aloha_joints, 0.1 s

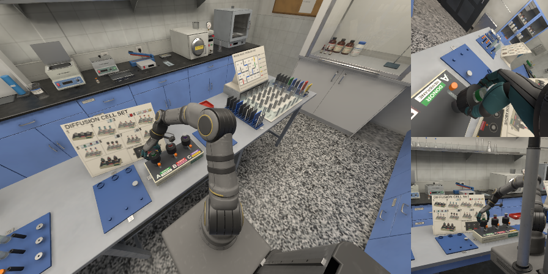R joints 39 36 43 96 16 56 -96, 484 66 125, 0 0 -100, 8 100 0, 46, tips 12 9 105, 18 67 106, 3 68 105. Torso joints 575. Base. Camera 3 109 698, 54 -42 -73, -61 -79 0
[0.678, 0.626, 0.756, 1.669, 0.278, 0.975, -1.682, 0.57, 0.012, 0.009, 0.105, 0.018, 0.067, 0.106, 0.003, 0.068, 0.105, 0.575, 0.000, 0.000, 0.000]

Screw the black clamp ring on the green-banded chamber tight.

[0.718, 0.379, 0.743, 1.980, 0.514, 0.532, -1.339, 0.39, 0.016, 0.042, 0.097, 0.017, 0.047, 0.102, 0.004, 0.057, 0.103, 0.575, 0.000, 0.000, 0.000]
